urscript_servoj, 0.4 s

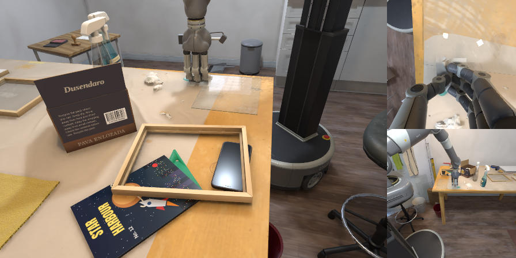R joints -9 62 -2 80 -8 44 -55, 687 83 887, 0 0 -100, 65 76 0, 0, tips 0 -13 175, 30 -1 177, 0 10 179, -30 2 177. Torso joints 916. Camera 1116 838 1279, -37 -71 -59, -87 49 -5
servoj([-0.1581, 1.0815, -0.0401, 1.3977, -0.1426, 0.7738, -0.9675])
rq_move(255)
set_thumb([0.000, -0.013, 0.175])
set_index([0.030, -0.001, 0.177])
set_middle([0.000, 0.010, 0.179])
set_ring([-0.030, 0.002, 0.177])
set_torso([0.916])

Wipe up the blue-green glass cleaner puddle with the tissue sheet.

servoj([-0.1350, 1.1084, -0.0399, 1.3383, -0.1562, 0.8105, -0.9969])
set_thumb([0.000, -0.007, 0.173])
set_middle([0.000, 0.003, 0.177])
